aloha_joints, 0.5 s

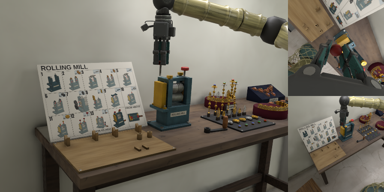R joints 116 55 79 91 105 101 -150, 768 -385 287, 0 0 -100, 9 -100 0, 33. Torso joints 543. Base. Camera 369 740 400, 37 -90 -22, -92 -39 4
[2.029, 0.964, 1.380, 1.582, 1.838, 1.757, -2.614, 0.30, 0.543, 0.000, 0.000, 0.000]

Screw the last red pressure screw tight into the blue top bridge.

[2.021, 1.019, 1.400, 1.554, 1.804, 1.792, -2.803, 0.21, 0.543, 0.000, 0.000, 0.000]
